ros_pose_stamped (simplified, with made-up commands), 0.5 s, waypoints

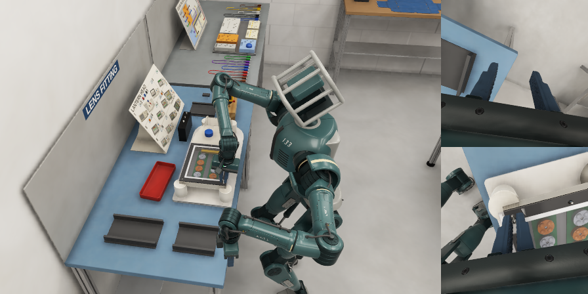R 368 11 123, 11 -2 -99, 95 -28 11, 8. L 399 415 175, 1 -1 -100, 5 100 -1, 50. Base. Camera 497 1135 1364, -8 -73 -68, -99 13 -2
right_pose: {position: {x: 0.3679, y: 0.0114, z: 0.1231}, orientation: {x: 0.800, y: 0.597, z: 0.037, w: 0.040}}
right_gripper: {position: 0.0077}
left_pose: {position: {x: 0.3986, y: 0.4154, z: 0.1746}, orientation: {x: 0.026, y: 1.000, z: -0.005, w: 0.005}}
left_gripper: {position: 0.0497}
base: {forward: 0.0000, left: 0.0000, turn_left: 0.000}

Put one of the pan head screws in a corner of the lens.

right_pose: {position: {x: 0.3675, y: 0.0126, z: 0.1157}, orientation: {x: 0.800, y: 0.597, z: 0.037, w: 0.040}}
right_gripper: {position: 0.0002}
